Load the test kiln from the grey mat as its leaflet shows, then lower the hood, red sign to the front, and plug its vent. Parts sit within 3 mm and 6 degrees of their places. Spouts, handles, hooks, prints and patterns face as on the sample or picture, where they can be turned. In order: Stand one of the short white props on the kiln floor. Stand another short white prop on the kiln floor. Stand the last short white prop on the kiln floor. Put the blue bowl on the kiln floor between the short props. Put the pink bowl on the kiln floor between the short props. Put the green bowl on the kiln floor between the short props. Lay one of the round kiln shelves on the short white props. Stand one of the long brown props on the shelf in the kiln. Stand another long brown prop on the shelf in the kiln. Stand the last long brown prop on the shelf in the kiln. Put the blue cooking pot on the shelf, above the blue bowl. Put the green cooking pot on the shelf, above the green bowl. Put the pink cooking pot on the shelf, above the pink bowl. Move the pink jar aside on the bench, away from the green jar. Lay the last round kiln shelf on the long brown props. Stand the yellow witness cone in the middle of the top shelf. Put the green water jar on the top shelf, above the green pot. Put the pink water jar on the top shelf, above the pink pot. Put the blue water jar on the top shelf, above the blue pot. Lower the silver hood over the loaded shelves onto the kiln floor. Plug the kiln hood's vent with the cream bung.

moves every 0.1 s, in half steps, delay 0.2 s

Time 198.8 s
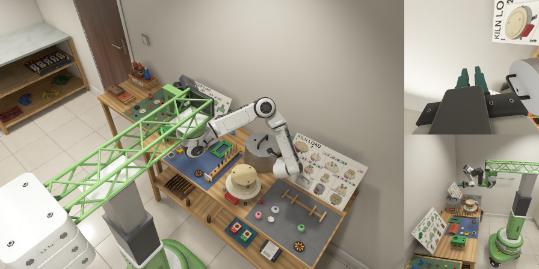C545 R613784527538499593500600500018e565717513

hold
hold
hold
R494508502496498500500
R484518508486494500500
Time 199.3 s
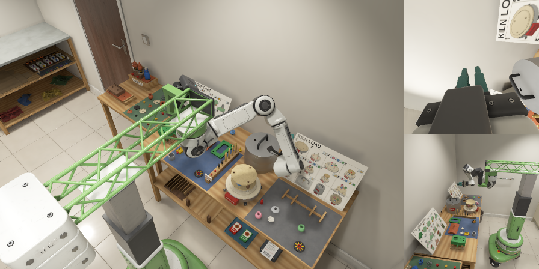C545 R613783527538499593500600501018e564716513

R470530512478488502500
R460540510470484502500
R450546510462480500500e475516562
R442546507454476498500e467520574
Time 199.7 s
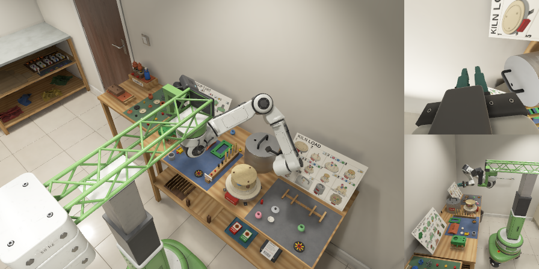C545 R607790528530514594500599486018e563718520

R438542501448472495500e459522580
R438534493446468493500e451522584
R438526487442466491500e443524583
R442520475438462487500e435528585
